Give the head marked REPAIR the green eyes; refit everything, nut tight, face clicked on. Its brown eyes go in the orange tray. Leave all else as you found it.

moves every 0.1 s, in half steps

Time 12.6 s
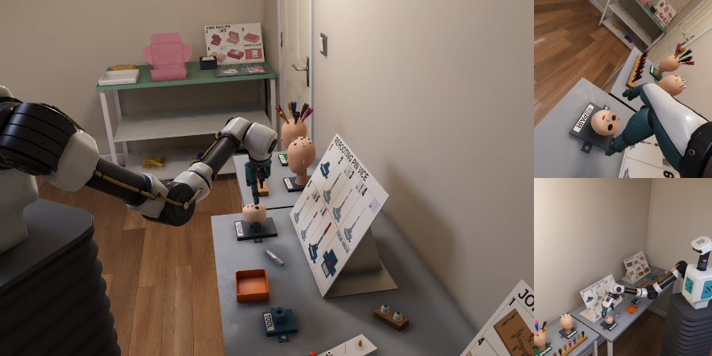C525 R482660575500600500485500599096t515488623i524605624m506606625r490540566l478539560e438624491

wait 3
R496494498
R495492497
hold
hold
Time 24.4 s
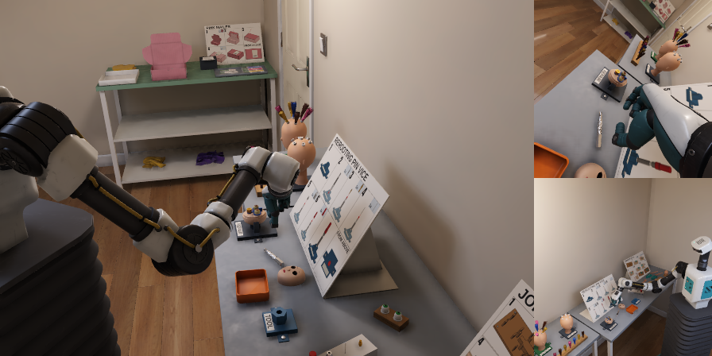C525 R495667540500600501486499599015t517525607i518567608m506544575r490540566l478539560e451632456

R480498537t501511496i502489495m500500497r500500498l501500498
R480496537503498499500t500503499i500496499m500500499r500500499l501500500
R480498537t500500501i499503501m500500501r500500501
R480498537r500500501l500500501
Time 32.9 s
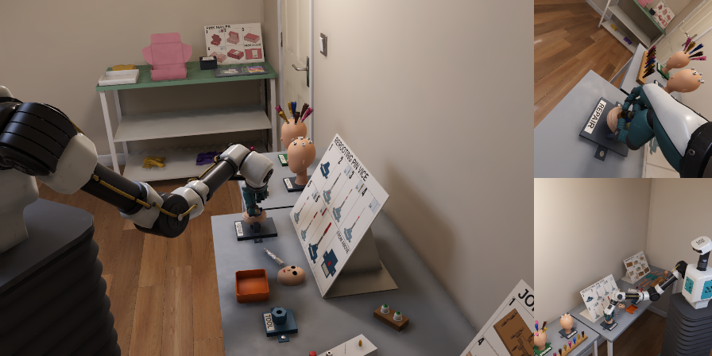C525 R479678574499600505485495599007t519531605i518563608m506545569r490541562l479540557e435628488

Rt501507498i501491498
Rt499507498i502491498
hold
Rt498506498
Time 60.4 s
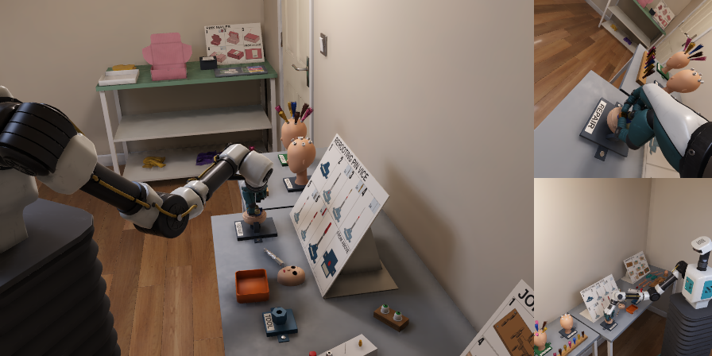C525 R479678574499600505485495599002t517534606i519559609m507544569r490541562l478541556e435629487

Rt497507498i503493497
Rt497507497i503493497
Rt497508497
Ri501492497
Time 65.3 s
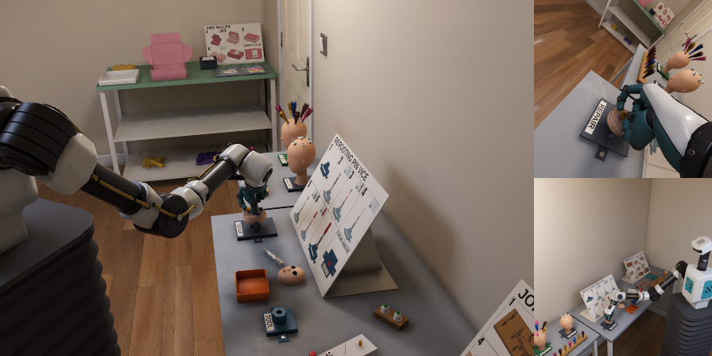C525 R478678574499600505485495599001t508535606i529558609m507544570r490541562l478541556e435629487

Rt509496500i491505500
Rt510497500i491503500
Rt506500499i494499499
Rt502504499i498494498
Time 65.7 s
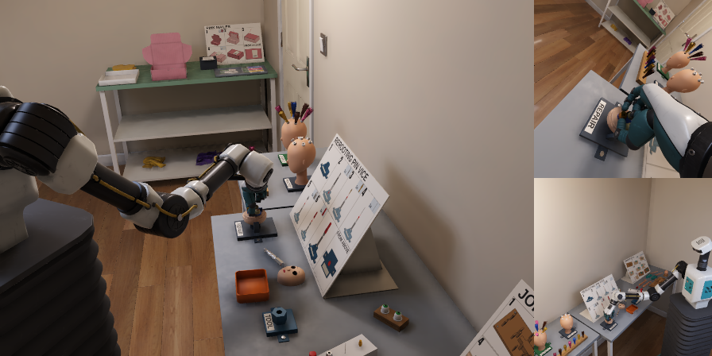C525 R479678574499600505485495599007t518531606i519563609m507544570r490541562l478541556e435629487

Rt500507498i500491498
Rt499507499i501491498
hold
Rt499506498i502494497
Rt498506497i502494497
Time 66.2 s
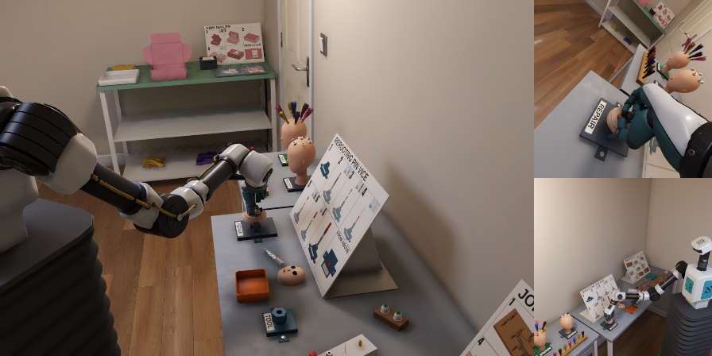C525 R479678574499600505485495599002t517534607i518558609m507544570r490541562l478541556e435629487

Rt498507497i503493497
Rt497507497i503493497
Rt498508498i503492497
Rt498508498
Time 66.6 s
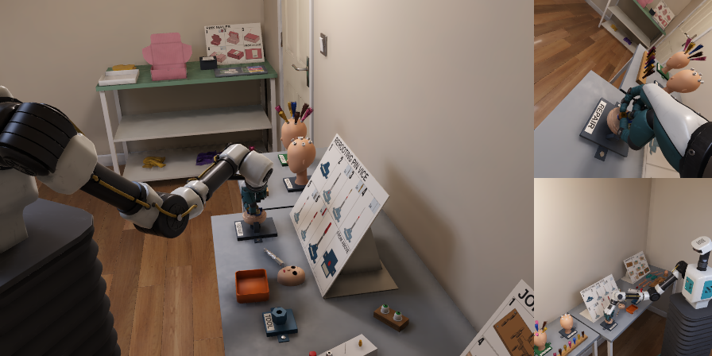C525 R479678574499600505485495599001t513535606i523557609m507544570r490541562l478541556e435629487

Rt499508498
Rt497502500i501498500
Rt497499500i503501500
Rt496498500i504503500
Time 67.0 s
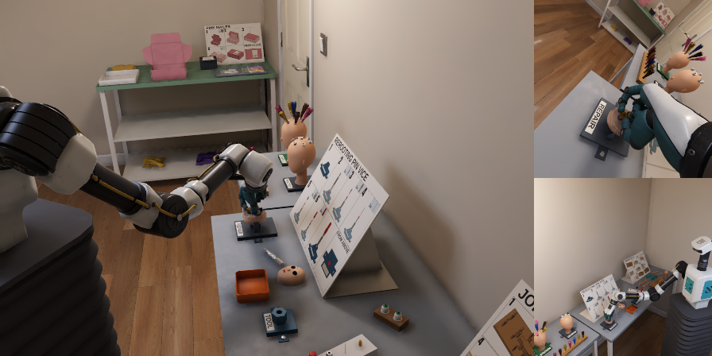C525 R478678574499600505485495599000t509536607i526556609m507544570r490541562l478541556e435629487

Rt499497499i502504499
Rt502497500i497505500
Rt507496500i492504500
Rt510497500i490503500
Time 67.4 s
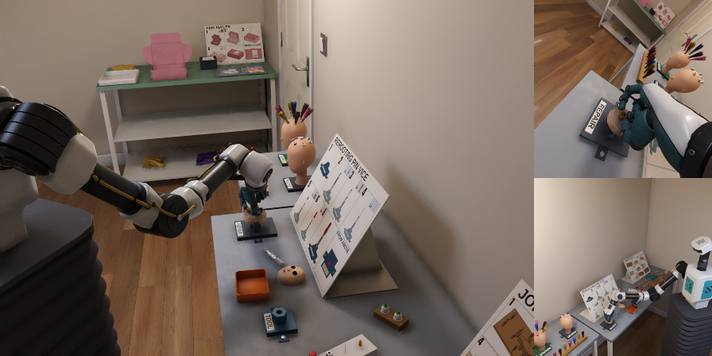C525 R479678574499600505485495599005t510533606i525562609m507544570r490541562l478541556e435629487

Ri493500500
Rt504502499i497496499
Rt501506499i500492498
Rt501508498i501491497
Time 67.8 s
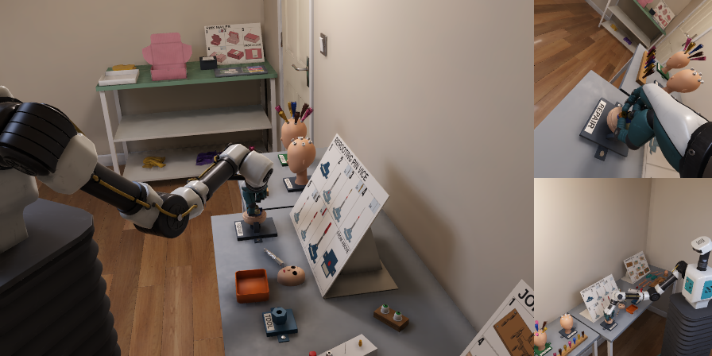C525 R479678574499600505485495599004t518533606i518559608m507544570r490541562l478541556e435629487

Rt499506499
Rt499506498
Rt498506498i502494498
Rt498506497i503493497
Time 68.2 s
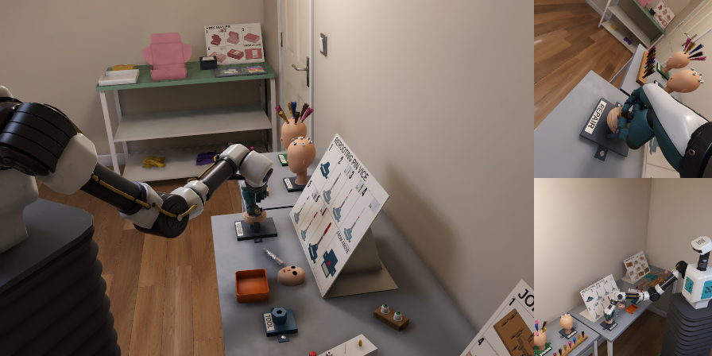C525 R479678574499600505485495599002t517534606i518559608m507544570r490541562l478541556e435629487

Rt497507497
Rt497507498i503492497
Rt498508498
Rt498508498i501492497
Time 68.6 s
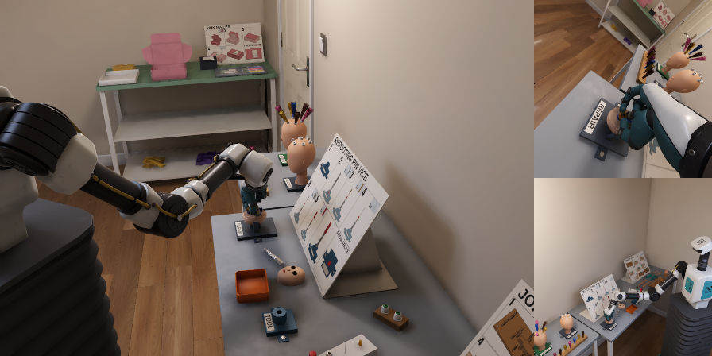C525 R479677574499600505485495599001t512535607i524557609m507544570r490541562l478541556e435629487

Rt500508497
Rt497500500i502499500
Rt496498500i503502500
Rt497497500i503503500
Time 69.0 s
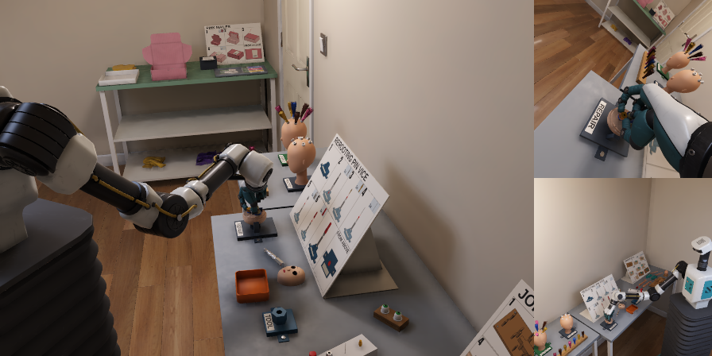C525 R479678574499600505485495599000t509536606i526556609m507544570r490541562l478541556e435629487

Rt501497500i500505500
Rt506496500i495505500
Rt510496500i491504500
Rt509498500i491502500
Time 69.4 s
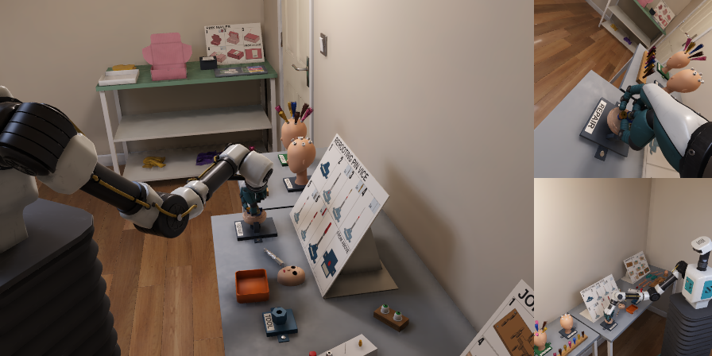C525 R479678574499600505485495599006t513532606i523562609m507544570r490541562l478541556e435629487

Rt506501500i495498499
Rt502504499i499494498
Rt501507498i501491497
Rt499507498i501492498
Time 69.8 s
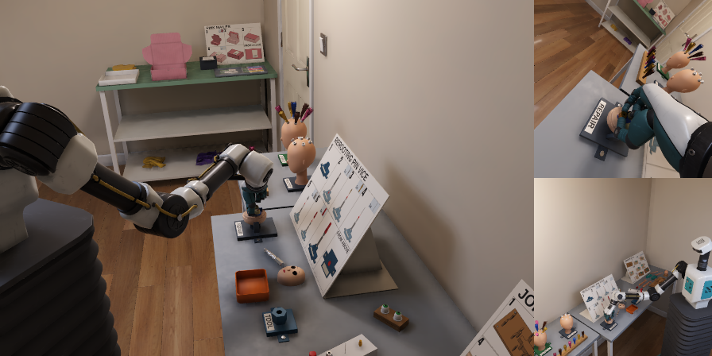C525 R479678574499600505485495599003t519533606i518559608m507544570r490541562l478541556e435629487

hold
Rt498506498i502494498
Rt498506497
Rt497507497i503493497
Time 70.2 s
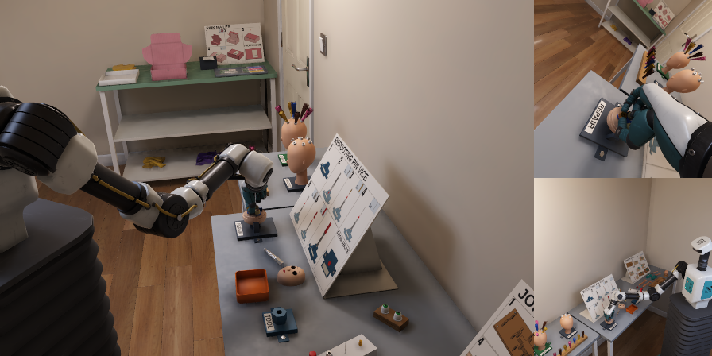C525 R479678574499600505485495599002t516535606i520558609m507544570r490541562l478541556e435629487

Ri503493497
Rt498508498i503492497
Rt499508498
hold
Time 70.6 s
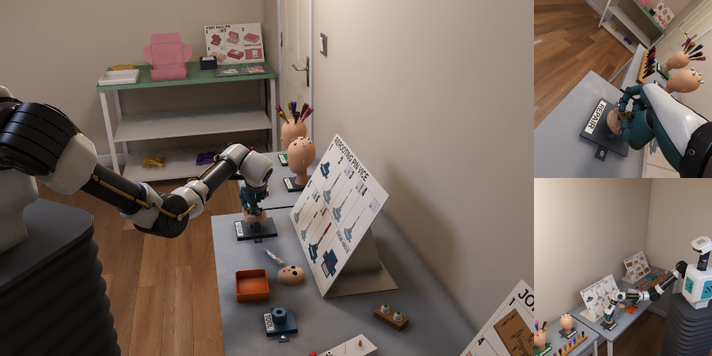C525 R479678574499600505485495599000t511536606i525557609m507544570r490541562l478541556e435629487

Rt498501500i501499500
Rt497498500i503501500
Rt496497500i503503500
Rt499497499i501504499
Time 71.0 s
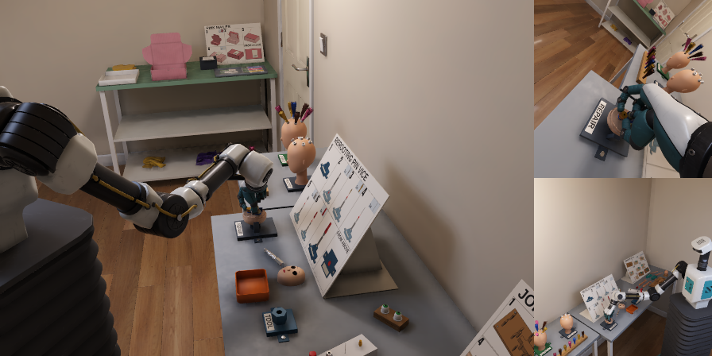C525 R478678574499600505485495599000t508536606i528557609m507544570r490541562l478541556e435629487

Rt504497500i496505500
Rt508496500i491505500
Rt510497500i490503500
Rt507499499i494500499
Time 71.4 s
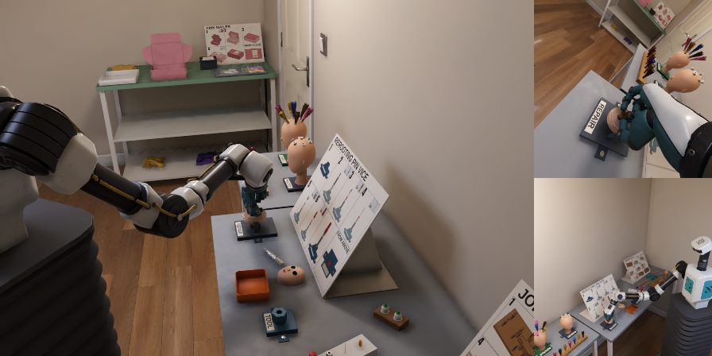C525 R479678574499600505485495599007t515532606i520563609m507544570r490541562l478541556e435629487

Rt504503499i498495499
Rt501507499i501491498
Rt500508499i501491498
Rt499506499
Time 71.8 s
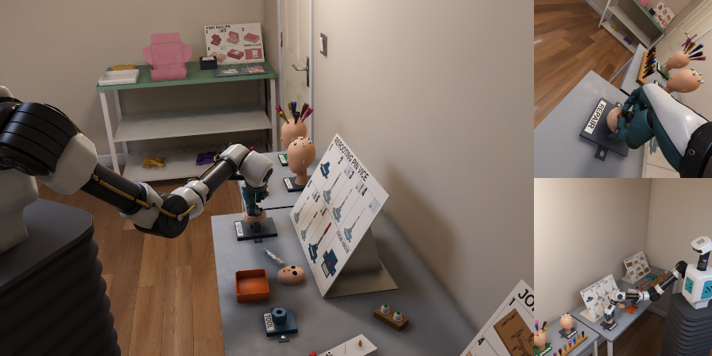C525 R479678574499600505485495599002t518534606i518559608m507544570r490541562l478541556e435629487

hold
Rt499505497
Rt499505497i502494497
hold
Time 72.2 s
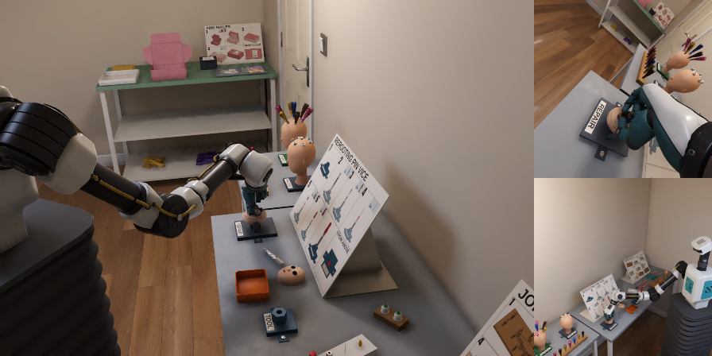C525 R479678574499600505485495599002t516534606i518558609m507544570r490541562l478541556e435629487

Rt499506498
Ri501493497
Ri501493497
Rt500506498
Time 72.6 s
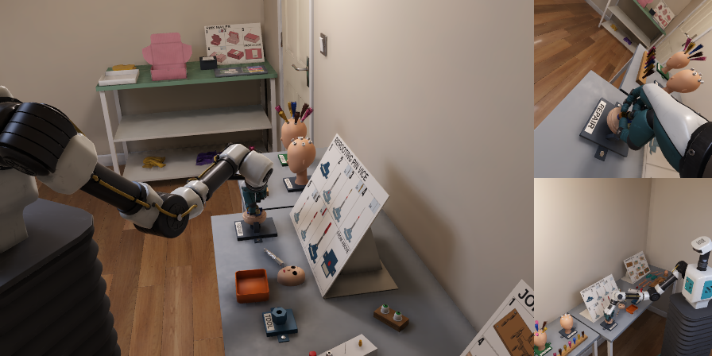C525 R479678574499600505485495599002t515534606i520558609m507544570r490541562l478541556e435629487

Rt499499500i502502500
Rt499497500i502504500
Rt500497500
Rt501498500i499503500
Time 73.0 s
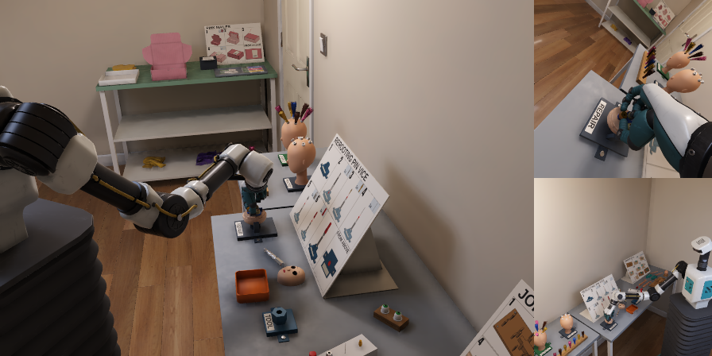C525 R479678574499600505485495599005t514533606i522561609m507544570r490541562l478541556e435629487

Rt503499500i497502500
Rt505499500i496501500
Rt504500500i497500500
Rt502502499i499497499
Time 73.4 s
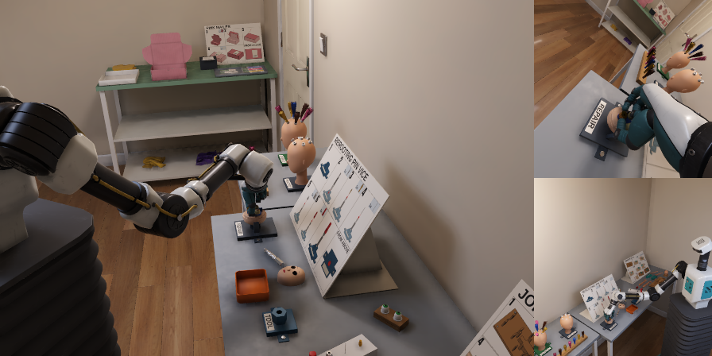C525 R479678574499600505485495599007t517531606i519563609m507544570r490541562l478541556e435629487

Rt500505499i500493498
Rt500508498i501490497
Rt499507499
hold
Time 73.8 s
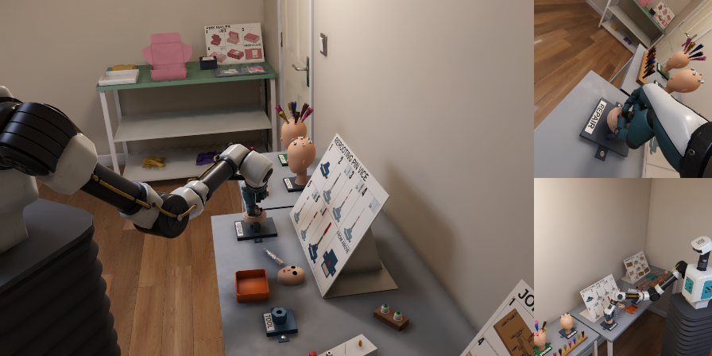C525 R479678574499600505485495599003t518534606i518559608m507544570r490541562l478541556e435629487

Rt499506498
hold
hold
hold
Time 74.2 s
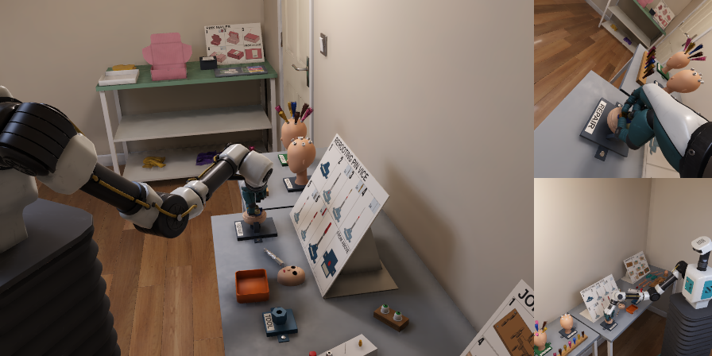C525 R479678574499600505485495599002t517534607i518559609m507544570r490541562l478541556e435629487

Ri502494497
hold
hold
Rt501504498i500495498
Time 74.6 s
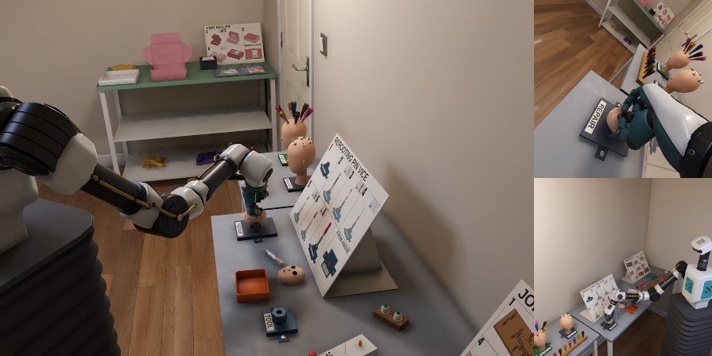C525 R479678574499600505485495599002t516534606i519558608m507544570r490541562l478541556e435629487

Rt501501499i500500499
Rt501498500i500504500
Rt500497500i500505500
Ri500503500
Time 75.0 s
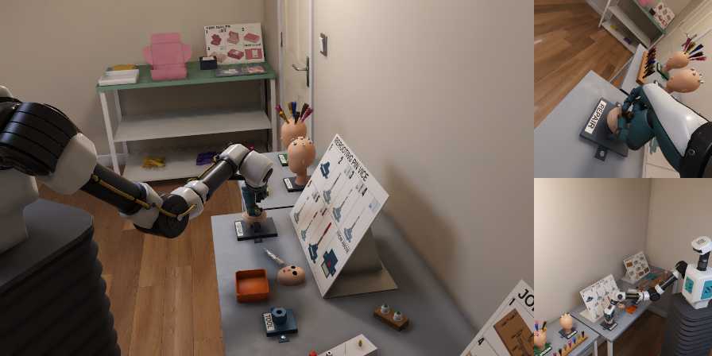C525 R479678574499600505485495599005t517533606i519562608m507544570r490541562l478541556e435629487

Rt500498500
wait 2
Ri499501500m500500501
Rt501499500m500499504r500499503l501499502
Ri499501499r500498503l501499503
Rt501505500i500494499r500499503l501498503
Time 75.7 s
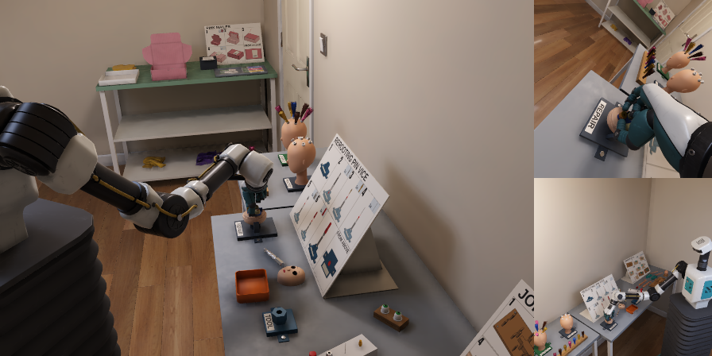C525 R479678574499600505485495599009t518530606i518564608m507543574r490540564l479540558e435629487

Rt500505500i500495500
Ri500495500
Rt500499500i500499500
Rt500500499i500498498m500500499l500500499
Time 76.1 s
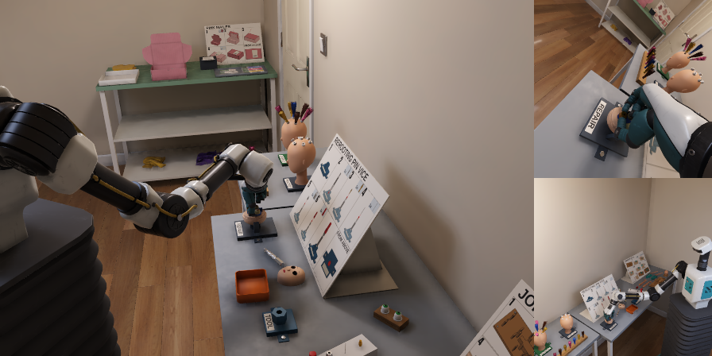C525 R479678574499600505485495599003t518533607i518560608m507543574r490540566l479539560e435629487

Rt501503498i501496497m500500497r500500497l500500498
Rt500505497i501495497l501500497
R498494499m500500497r500500497
R498492499t500505498i501494498m500500497r500500497l501501497
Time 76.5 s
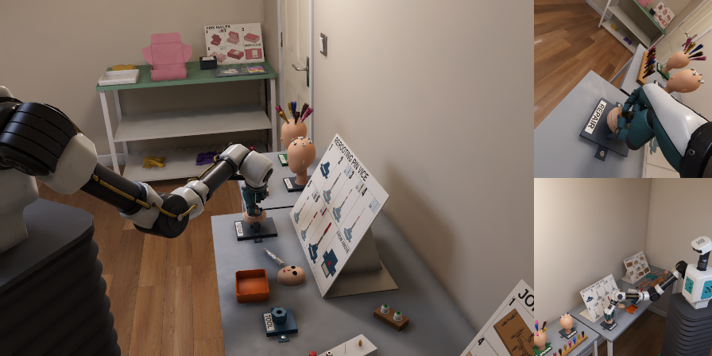C525 R479678574499600505485495599002t518534605i518559607m507543571r490540563l479539557e435629487

R498492499m500500497r500500497
R498492499m500500497l500500498
Rm500500497r500500497l500500498
R498492499
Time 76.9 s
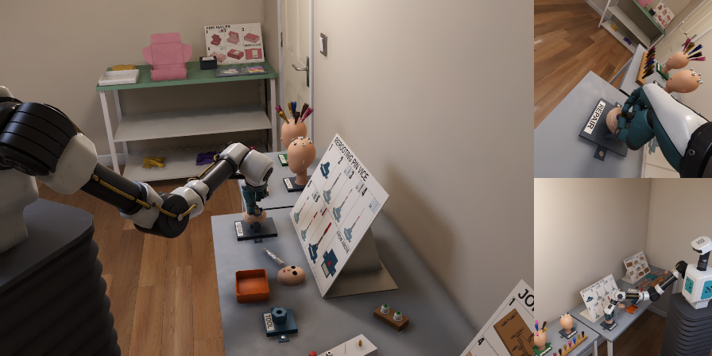C525 R479677574499600505485495599002t518534606i518558607m507543568r491540560l479539554e435629487

Rm500500497r499501497l500501498
R496494498
R496494498
R496492498t501506497m500501498r500501499l500501499
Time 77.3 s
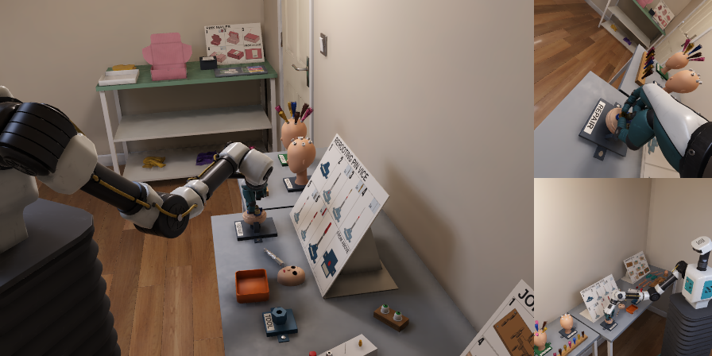C525 R479676574499600505485495599002t518534606i518558607m507543565r490541557l479540552e435629487

R498484499
R498476499
R498472499m500501499r500502499l500501499
R496476498
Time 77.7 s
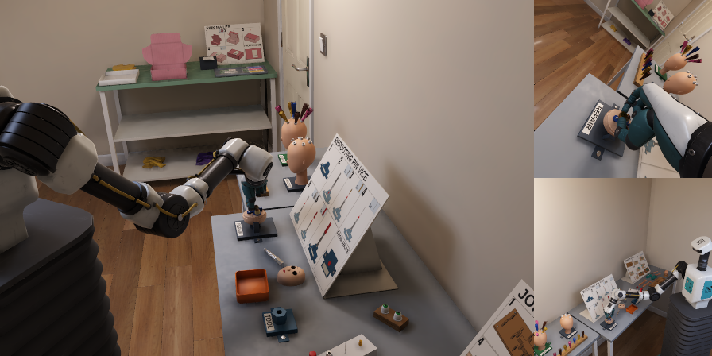C525 R479673574499600505485495599003t518534606i518558607m507545563r490542556l478541551e435629487

R496484498
hold
hold
hold
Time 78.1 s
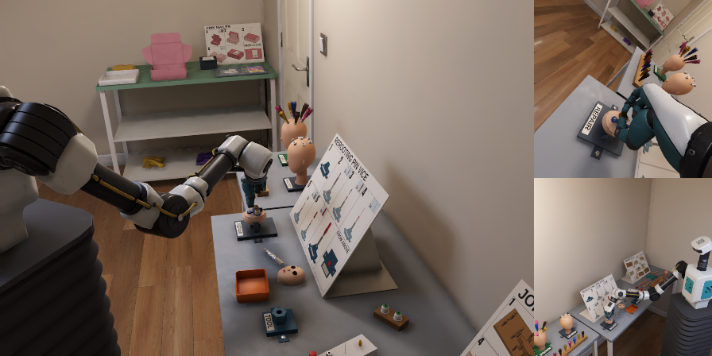C525 R479671574499600505485495599003t518534606i518558607m507545562r490543556l478542551e435629487

R489498481
R477498460
R465502439503500499500
R461500430
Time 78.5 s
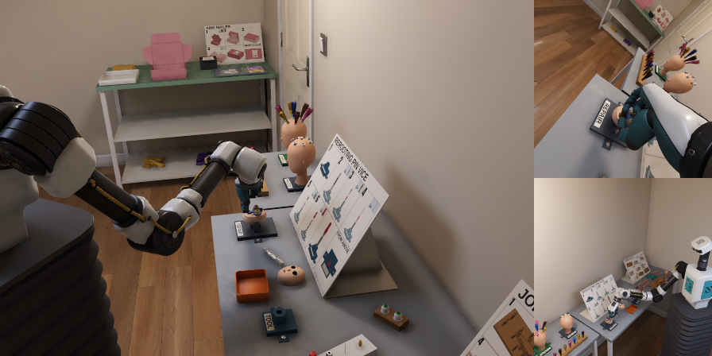C525 R475671567500600506485494599003t518534606i518558607m507545562r490543556l478542551e433635479

R456502421
R457506423
R461524430
R468542442
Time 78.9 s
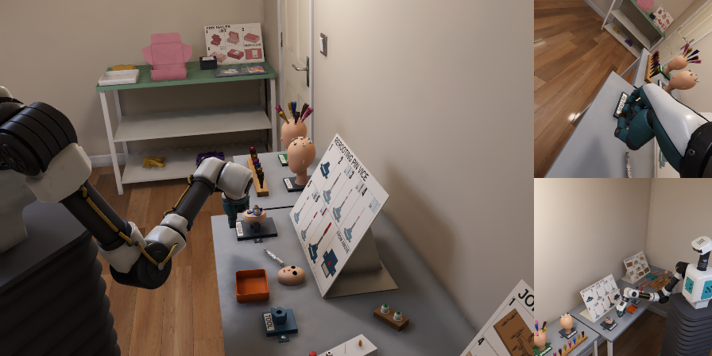C525 R466675550500600506485494599003t518534606i518558607m507545562r490543556l478542551e428643462

R479564465
R491576487
R496572498
R498558499
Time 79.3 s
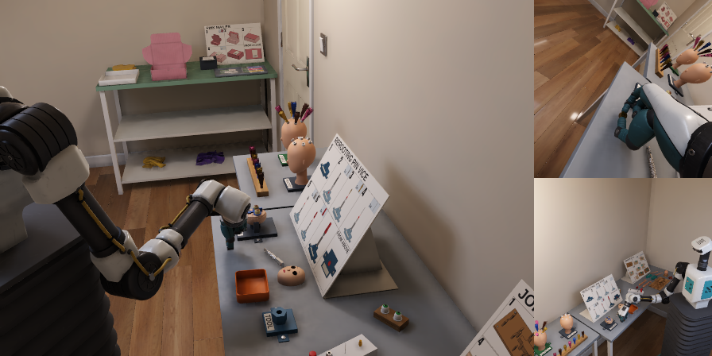C525 R465690547499600506485494599003t518534606i518558607m507545562r490543556l478542551e424646457

R497540501
R497524501
R497508501
R498500499
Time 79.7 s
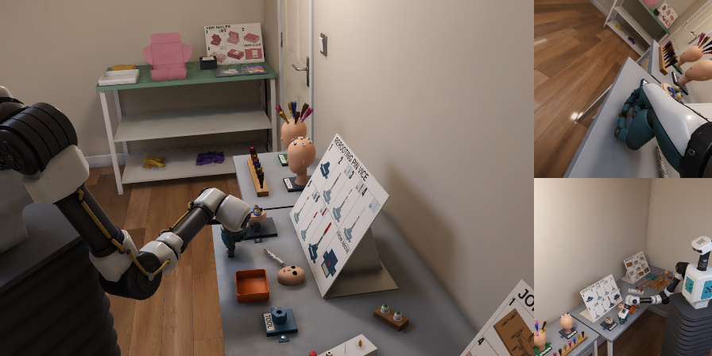C525 R464695547499600506485494599003t518534606i518558607m507545562r490543556l478542551e423646457

hold
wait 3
R498500499
hold
hold
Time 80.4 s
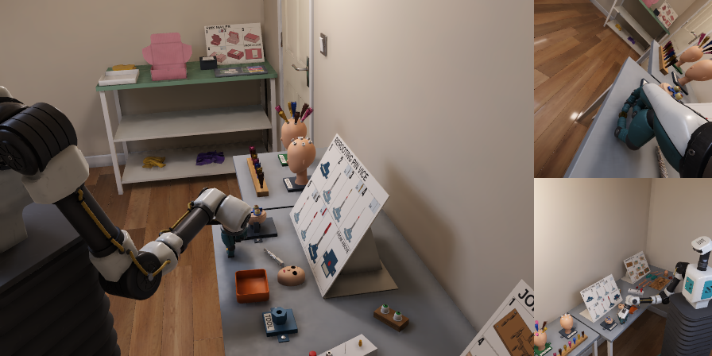C525 R464695547500600506485494599003t518534606i518558608m507545562r490543556l478542551e423646457

Rt500502499i500497499
R500498500t500500501i500499500
Rt500498500i500502500
R498494499t500495502i500504500
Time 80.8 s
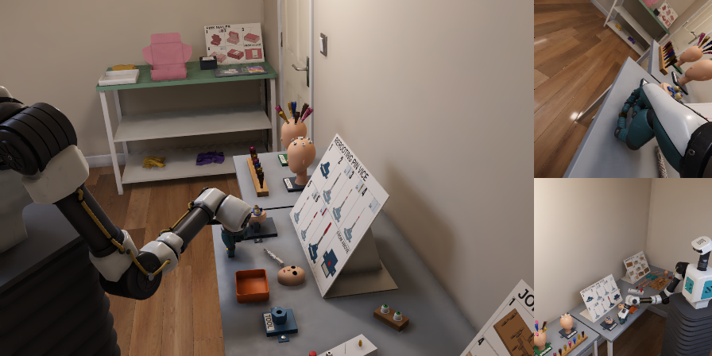C525 R465695547500600506485494599004t518533606i518559608m507545562r490543556l478542551e423646457

R498478499t500493501i500507499m500499503r500499502l500499501
R497454501t499494500i499506500m500499506r500497503l501497503
R497428501t499498499i499503500m500500507r500498506l500499504
R499414502t500505500i500496501m499499509r500499509l501498508
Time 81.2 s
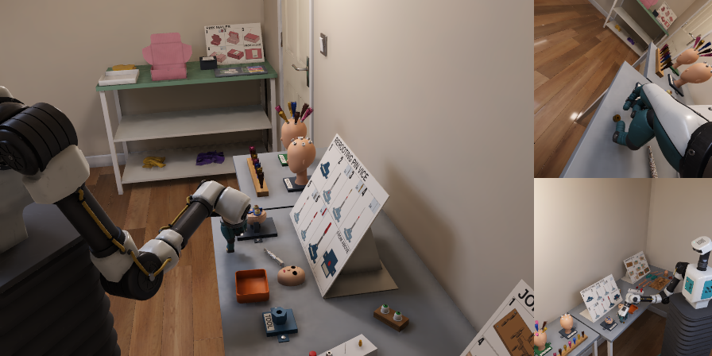C525 R465689547500600506485494599013t517527606i518566607m507544566r490541558l478540553e424646457

R507410512t500505500
R520418528t500504500r500500504
R538444550500504500500t500503500
R552476568500506500500
